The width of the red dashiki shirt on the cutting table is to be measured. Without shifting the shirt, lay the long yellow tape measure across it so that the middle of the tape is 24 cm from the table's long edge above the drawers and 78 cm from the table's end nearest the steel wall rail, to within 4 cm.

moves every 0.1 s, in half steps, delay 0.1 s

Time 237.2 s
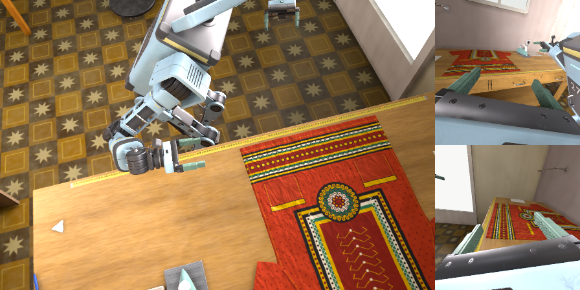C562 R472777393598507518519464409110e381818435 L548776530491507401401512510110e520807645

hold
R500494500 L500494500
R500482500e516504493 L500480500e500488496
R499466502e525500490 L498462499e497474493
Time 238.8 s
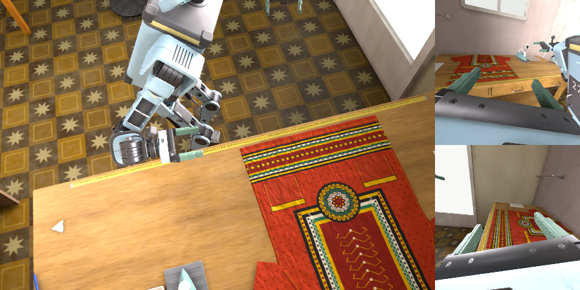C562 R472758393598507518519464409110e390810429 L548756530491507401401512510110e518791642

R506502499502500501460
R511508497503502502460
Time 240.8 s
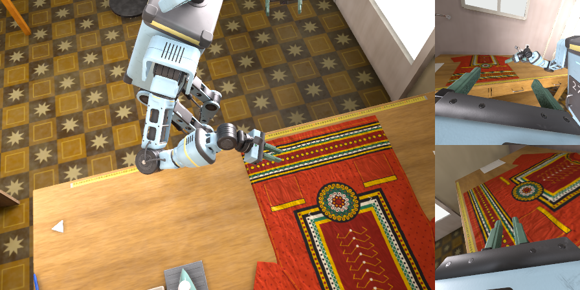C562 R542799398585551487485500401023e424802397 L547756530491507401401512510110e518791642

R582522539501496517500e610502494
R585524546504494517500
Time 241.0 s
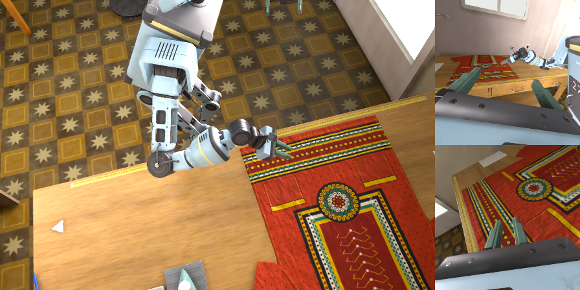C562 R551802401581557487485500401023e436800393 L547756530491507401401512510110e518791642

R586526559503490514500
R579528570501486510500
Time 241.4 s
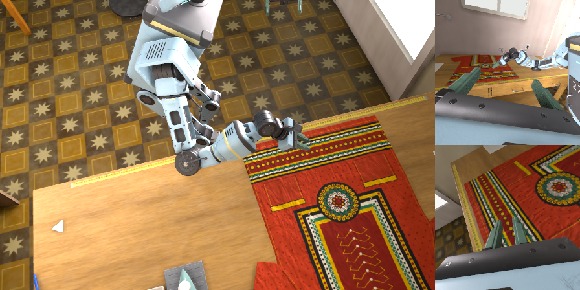C562 R568808413575565493491500400023e459804398 L548756530491507401401512510110e518791642

R566528584501480506500
R563528584500480504500
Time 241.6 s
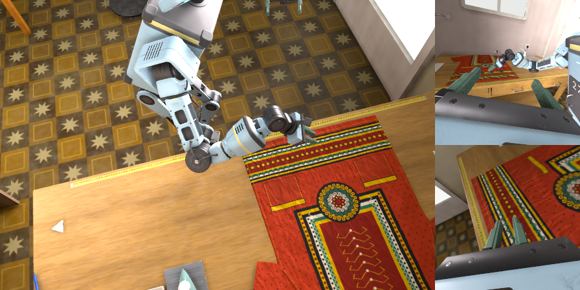C562 R576811421574567498498500400023e468806403 L547756530491507401401512510110e518791642

R562528581500482504500
R558526577500482504500
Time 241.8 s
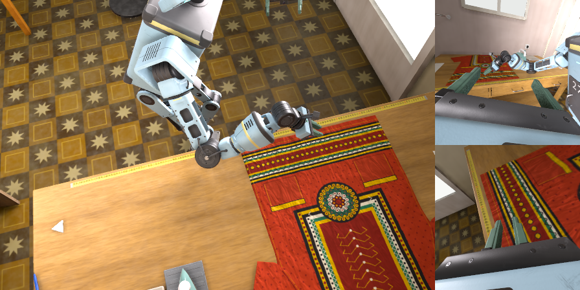C562 R583814431572569504505500400023e475807408 L548756530491507401401512510110e518791642

R553522566500484504500
R541518554501488503500
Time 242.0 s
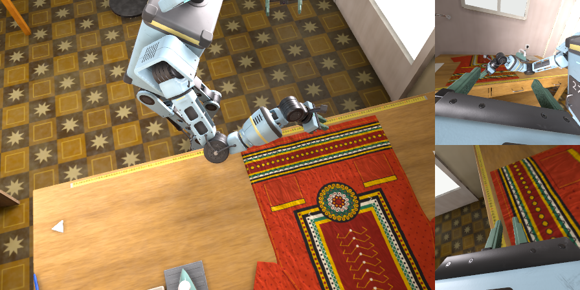C562 R590818439570571508512499401023e483807413 L547756530491507401401512510110e518791642

R532514544502490501500
R521510527502492501500
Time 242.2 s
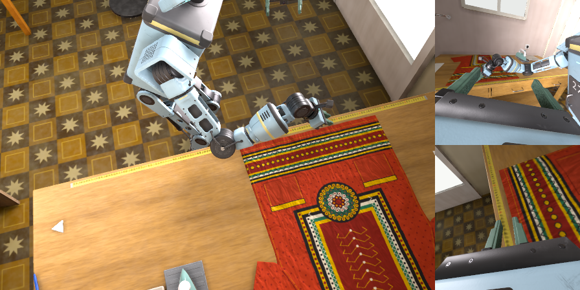C562 R595820445569572512517500401023e488807417 L548756530491507401401512510110e518791642

R512506515
R506502506
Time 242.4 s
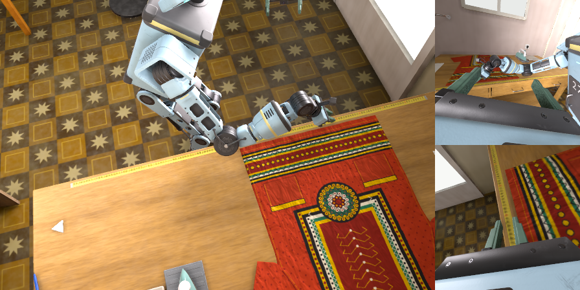C562 R597821448568572514520500402023e490807420 L547756530491507401401512510110e518791642

hold
hold
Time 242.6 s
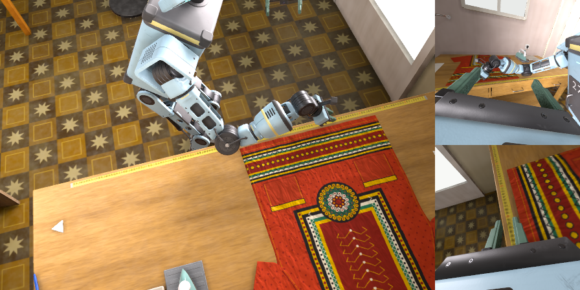C562 R598821449568572515521500402023e491807420 L547756530491507401401512510110e518791642

hold
R500504500499500502500
R503508499
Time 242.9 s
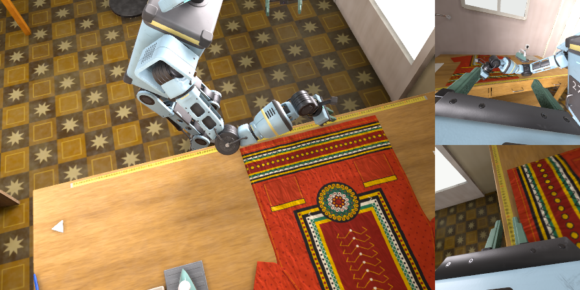C562 R598821449568572515520500402023e491807420 L547756530491507401401512510110e518791642

R506510499498500503500
R506510499498502503500
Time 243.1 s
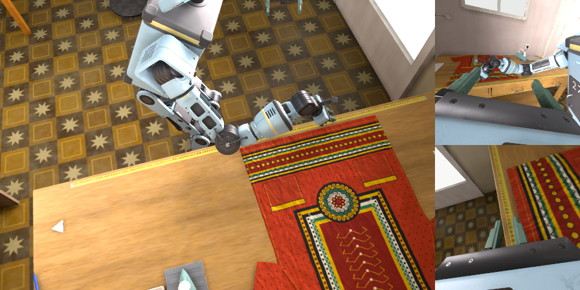C562 R598822449567572514520500402023e491807420 L547756530491507401401512510110e518791642

R504510498
R503512499501502503500
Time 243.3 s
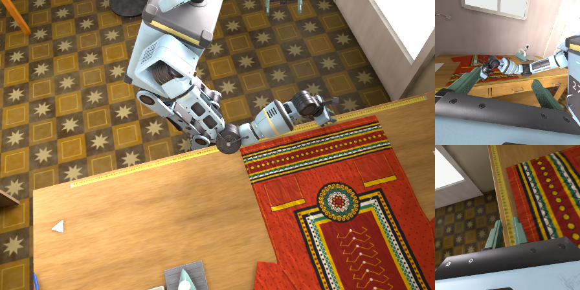C562 R599823449567573513520500402023e492806421 L547756530491507401401512510110e518791642

R503512499
R503510499499500502500
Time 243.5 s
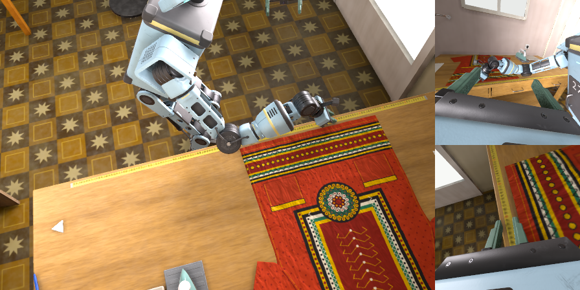C562 R599825449566574513519500402023e492806422 L547756530491507401401512510110e518791642

R500512500
R500510500
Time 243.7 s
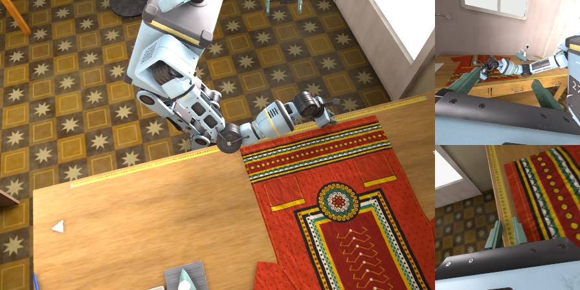C562 R600826449565575513519500402023e492806422 L547756530491507401401512510110e518791642

R498512499
R500500500
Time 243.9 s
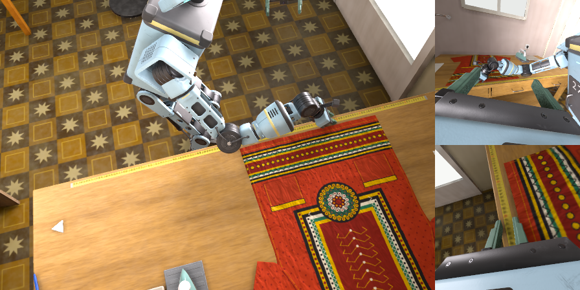C562 R600826449566574513519500402023e492807422 L547756530491507401401512510110e518791642

hold
hold
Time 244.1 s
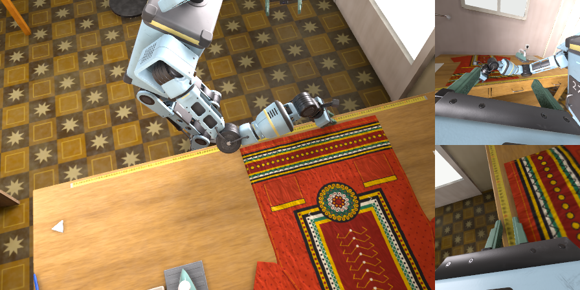C562 R599826449566574512519499402023e492807422 L547756530491507401401512510110e518791642

hold
hold
hold
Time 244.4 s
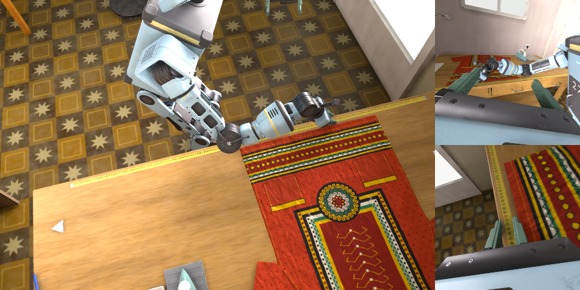C562 R600826449565575512519500402023e492807422 L547756530491507401401512510110e518791642

R500502500
R498504499500500500477
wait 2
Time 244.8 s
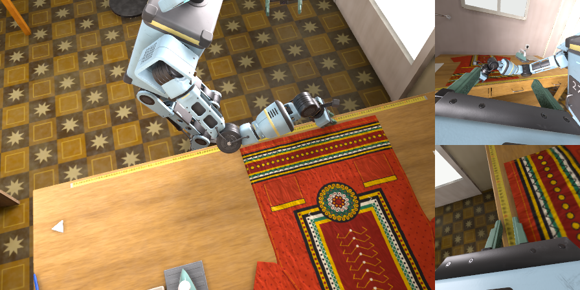C562 R600826449566574513519500402023e492807422 L547756530491507401401512510110e518791642

hold
hold
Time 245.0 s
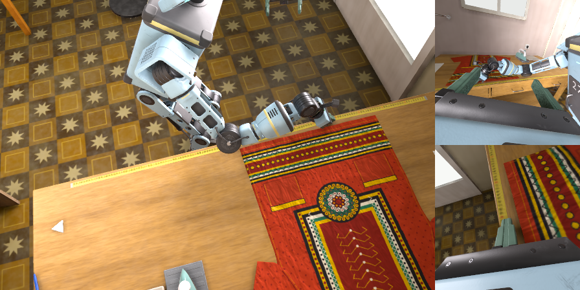C562 R599827449566574512519499402000e492807422 L547756530491507401401512510110e518791642

hold
R502504497
R503504492502502501500
R502504489
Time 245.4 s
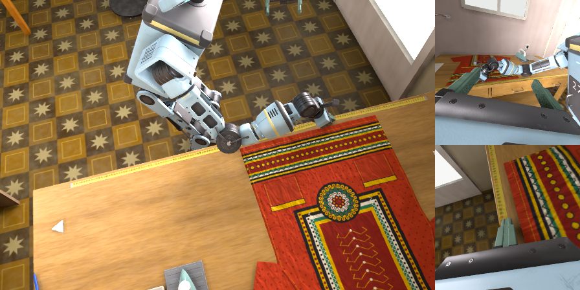C562 R599827449566574513519500402000e492807422 L547756530491507401401512510110e518791642

R502504489
R503498492
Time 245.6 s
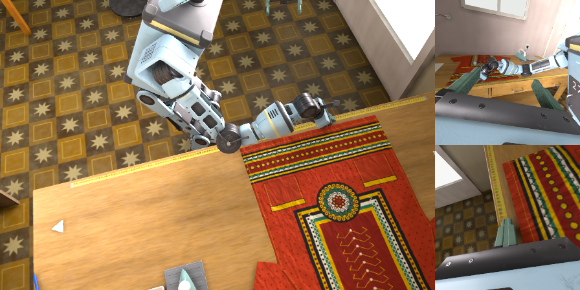C562 R600827448566574513519500402000e492807422 L547756530491507401401512510110e518791642

R500490496500500500527
R500484504
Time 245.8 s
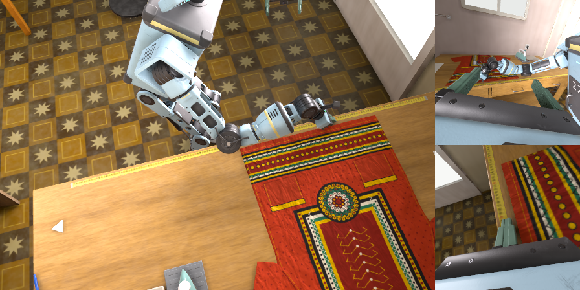C562 R600826447566574513518500402000e492806421 L547756530491507401401512510110e518791642

R498484511
R498488511
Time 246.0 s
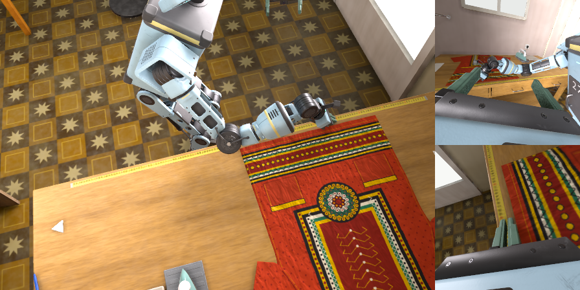C562 R600825447566574513519500402004e492806421 L548756530491507401401512510110e518791642

R497494508
hold
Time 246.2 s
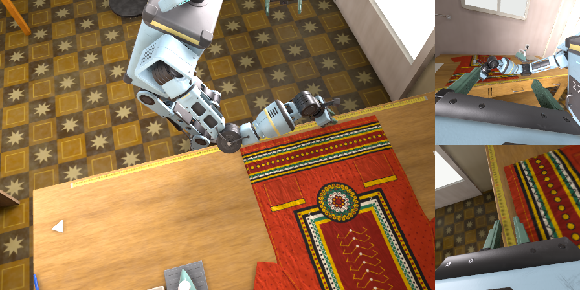C562 R600823449566574513519500402027e493806421 L547756530491507401401512510110e518791642

hold
hold
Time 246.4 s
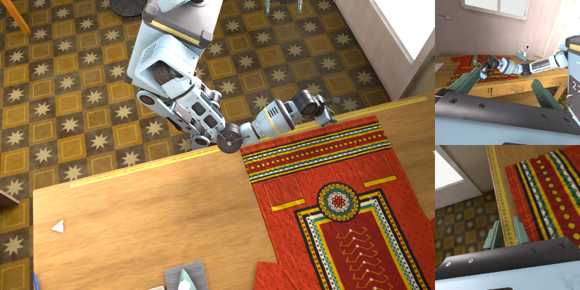C562 R599823449566574513519500402027e493806421 L547756530491507401401512510110e518791642

R502500501499498502500
R501502503499496502500
R499504502500496500500
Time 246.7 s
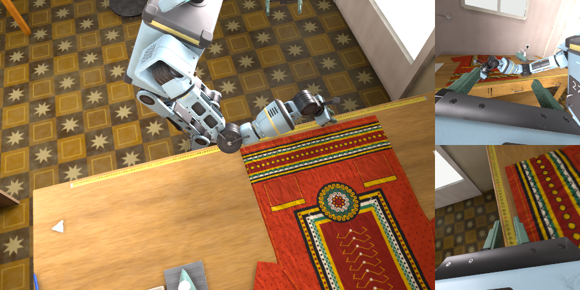C562 R599823449565575513519500402027e493806421 L547756530491507401401512510110e518791642

R499508502
R500510500
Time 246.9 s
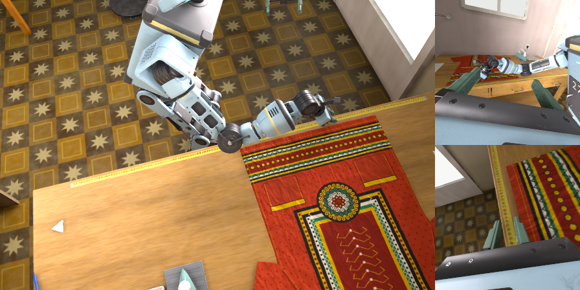C562 R599824450565575514521500402027e493806421 L547756530491507401401512510110e518791642

R500512500
R500512500
